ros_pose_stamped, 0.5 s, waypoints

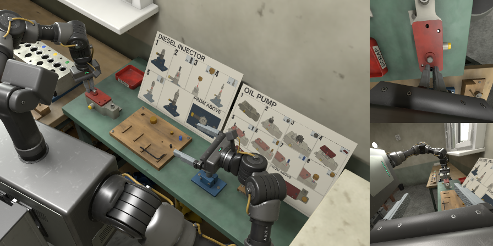R 382 -234 295, 11 99 -7, 99 -11 2, 110. L 595 353 72, 0 0 -100, -86 51 0, 9. Camera -276 -589 1191, 59 33 -74, 48 -88 -1
right_pose: {position: {x: 0.3815, y: -0.2345, z: 0.2950}, orientation: {x: -0.539, y: -0.495, z: -0.514, w: 0.448}}
right_gripper: {position: 0.1100}
left_pose: {position: {x: 0.5947, y: 0.3533, z: 0.0720}, orientation: {x: -0.497, y: 0.868, z: 0.000, w: 0.001}}
left_gripper: {position: 0.0089}

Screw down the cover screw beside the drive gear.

right_pose: {position: {x: 0.3815, y: -0.2347, z: 0.2949}, orientation: {x: -0.539, y: -0.494, z: -0.514, w: 0.448}}
left_pose: {position: {x: 0.5947, y: 0.3529, z: 0.0734}, orientation: {x: -0.498, y: 0.867, z: 0.000, w: 0.001}}
left_gripper: {position: 0.0239}
